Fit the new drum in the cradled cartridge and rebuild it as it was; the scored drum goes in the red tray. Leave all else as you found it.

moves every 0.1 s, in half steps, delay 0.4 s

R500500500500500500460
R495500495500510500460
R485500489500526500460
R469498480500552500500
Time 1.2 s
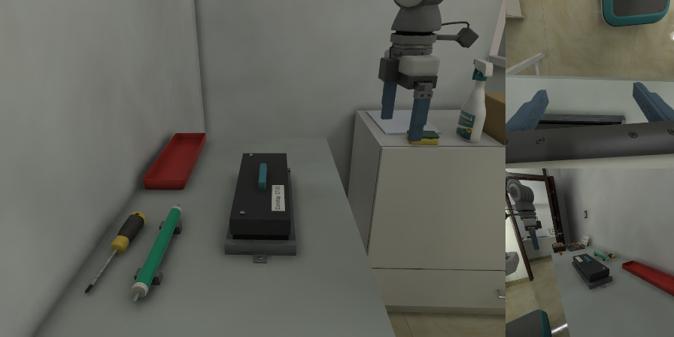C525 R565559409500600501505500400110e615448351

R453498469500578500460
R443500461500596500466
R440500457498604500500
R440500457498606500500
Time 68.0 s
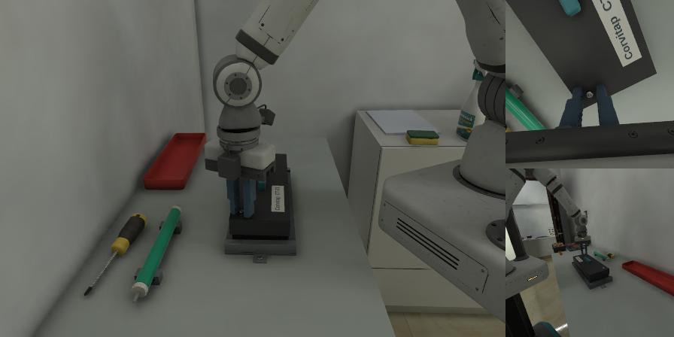C525 R492591391500600500589500453017e554463396

R502498500500618500500
R502500500500618498500
R500500500500620498500
R498500500500620500500
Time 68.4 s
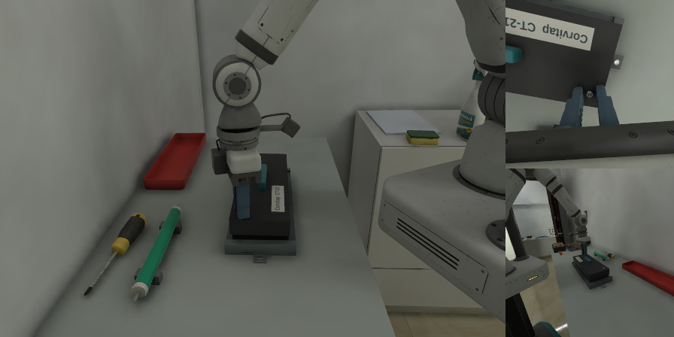C525 R492591390500600500513500401017e554463396

R500500500502618500500
R500500500502618500500
R500500500500618500500
R500500500500618500500
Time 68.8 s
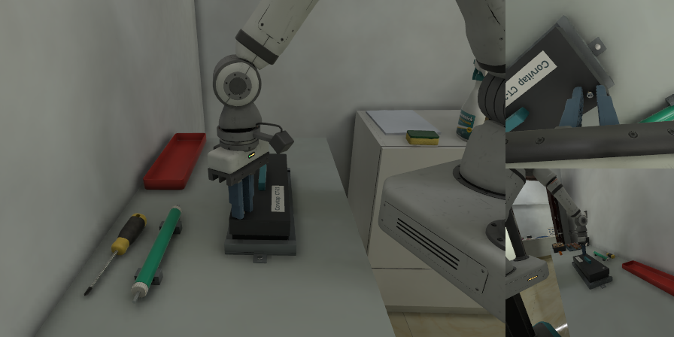C525 R492591390500600500434500425017e554463396

R500498500500620500500
R500500500500620500500
R500500500500616500500
R500500502500604500500
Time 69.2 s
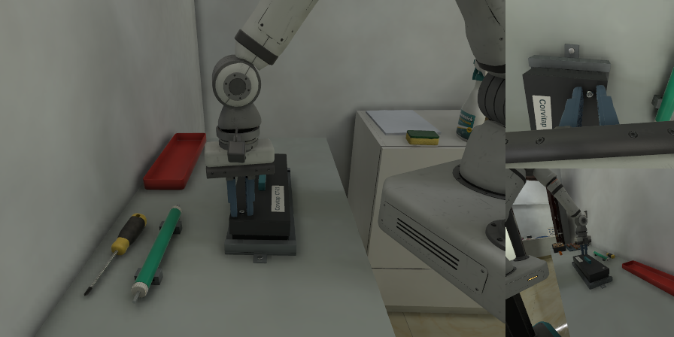C525 R492591390500600500400500500017e554463396

R500498500500586500483
R500500500500552500500
hold
R500500500
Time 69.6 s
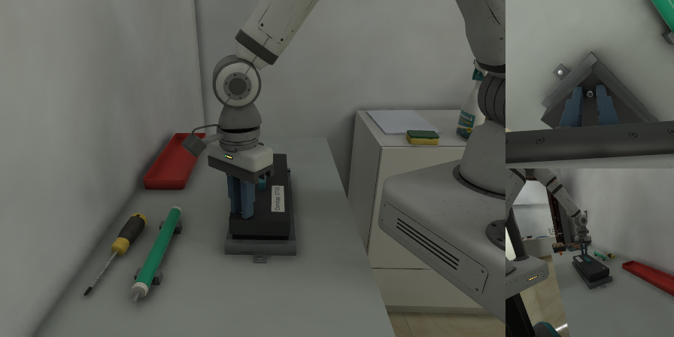C525 R492591390500600500434500575017e554463396

hold
hold
R500498500500492500500
R500498500500452500500
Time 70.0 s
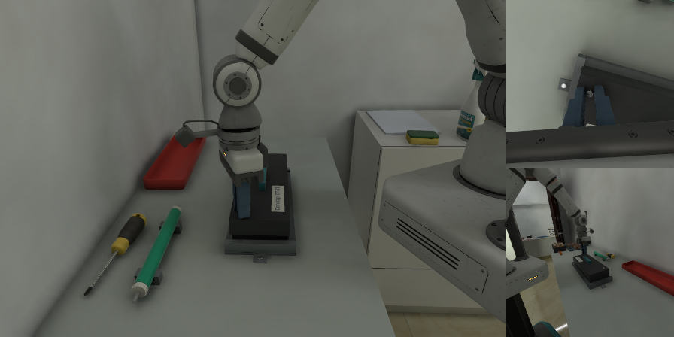C525 R492591391500600500470500595009e554463396

R500498500500410500500
R500498500500388500500
R500498500500382500500
R500498500500380500500
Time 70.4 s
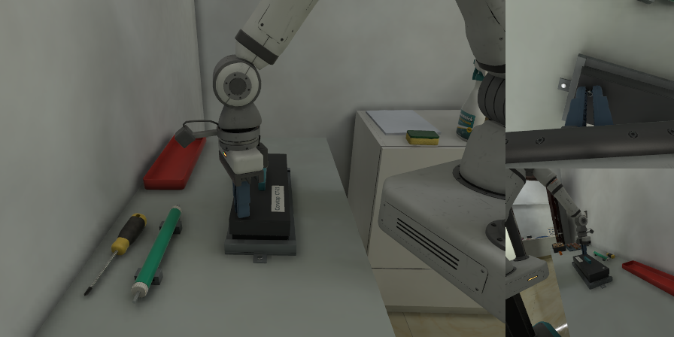C525 R492591391500600500469500595008e554463396

R500498500498382500500
R502498500498382500500
R502498500500382500500
R500498500500380500500
